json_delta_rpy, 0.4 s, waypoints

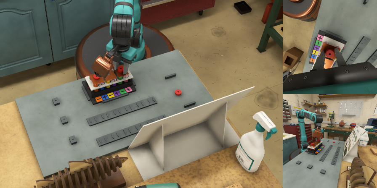R 595 -180 108, 0 0 -100, 70 72 -1, 32. Base. Camera 1774 -478 1411, -61 20 -77, 26 96 5

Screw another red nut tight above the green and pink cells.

{"arm": {"position": {"x": 0.0, "y": -0.2, "z": -0.4}, "rotation": {"roll": 0.2, "pitch": -0.1, "yaw": 59.9}}, "base": {"forward": -0.1, "left": 0.0, "turn_left": 0.0}}
